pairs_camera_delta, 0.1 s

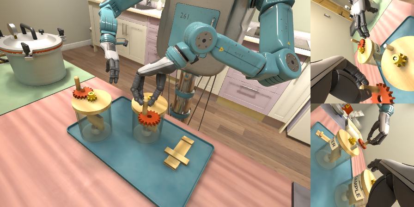R -187 -104 674, -23 91 33, 40 40 -83, 96, tips 15 -35 107, 22 129 108, 4 130 109. L -27 -7 486, -20 94 26, 96 25 -15, 8, tips 15 -34 124, 21 -57 125, 4 -57 125. Base. Camera 532, 11 -79 -60

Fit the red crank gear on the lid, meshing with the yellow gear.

R: position x=+0 y=+0 z=+0 thumb thumb_x=+0 thumb_y=+0 thumb_z=+0 index index_x=+0 index_y=+0 index_z=+0 middle middle_x=+0 middle_y=+1 middle_z=+0 | L: position x=-14 y=-48 z=+24 rotation rx=+0.7 ry=-4.6 rz=-3.3 grip=-8 thumb thumb_x=+1 thumb_y=-9 thumb_z=-3 index index_x=+0 index_y=+6 index_z=-2 middle middle_x=+0 middle_y=+3 middle_z=-1
